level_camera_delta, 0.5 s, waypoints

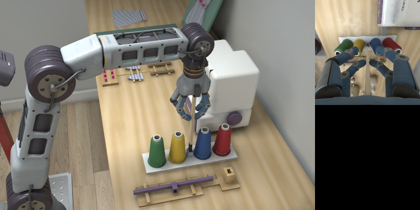R 98 755 819, 0 100 -1, 98 0 21, 40, tips 18 -28 147, 18 28 146, -18 12 145, -18 -12 145. Camera 944, 0 66 75, 100 1 0

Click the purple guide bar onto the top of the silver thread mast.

R507493467500500500491t500506500i500495500m500509502r500491502
